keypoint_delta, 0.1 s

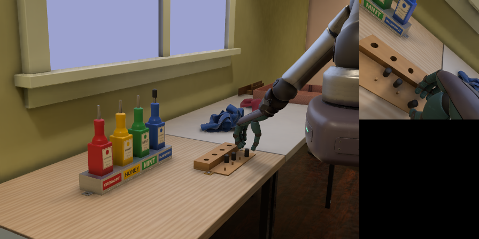R 235 415 1331, 0 100 0, -84 0 54, 30, tips 15 24 124, 21 70 125, 4 69 125, -13 70 122, -28 73 110. Base. Camera 458, 0 24 97, 100 -1 0

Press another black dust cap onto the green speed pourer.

R501515500494500504506500497t500503500i500496500m500495500r500495500l500496500 B500500500
